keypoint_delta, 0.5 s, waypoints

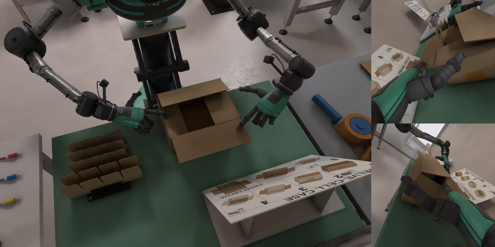R -152 762 456, 32 95 -1, 95 -32 -4, 42, tips 115 41 50, 27 152 85, 5 45 116, -11 46 115, -21 38 54. L 240 726 456, -12 99 -9, 72 15 67, 38, tips 115 -41 51, 25 -144 96, 5 -44 116, -11 -45 114, -17 -40 55. Base. Camera 812, -1 85 52, 100 1 0

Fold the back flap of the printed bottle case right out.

R502501500502498499490504500t500500500i499487517m500500500r500499500 L491542501515496513521508518t500500500i506501501m500500500r500500500l500500500 B500500500
